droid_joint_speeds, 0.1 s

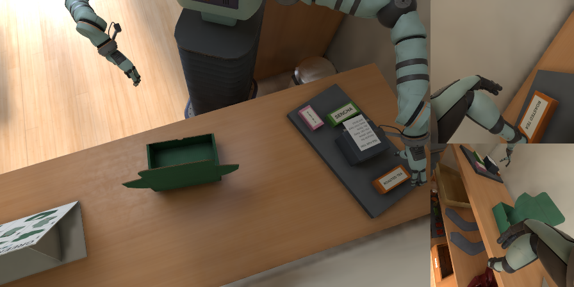R joints 20 65 -11 132 101 -77 6, 385 -206 152, 12 6 -99, 44 89 11, 29, tips 13 18 105, 18 60 105, 3 60 105. L joints 24 96 -35 71 80 -45 43, 456 721 148, -2 23 -97, -85 -52 -11, 81, tips 13 11 103, 18 -89 104, 3 -89 105. Torso joints 247. Base. Camera 822 256 983, -32 -13 -94, -29 96 -3

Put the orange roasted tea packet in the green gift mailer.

[-0.01, 0.00, 0.01, 0.01, 0.00, 0.00, 0.00, 0.64, 0.000, 0.000, 0.000, 0.000, 0.000, 0.000, 0.000, 0.000, 0.000, 0.31, -0.50, -0.13, -0.31, -0.63, -0.70, 0.97, 0.00, 0.000, 0.000, 0.000, 0.000, 0.000, 0.000, 0.000, 0.000, 0.000, 0.000, 0.000, 0.000, 0.00]
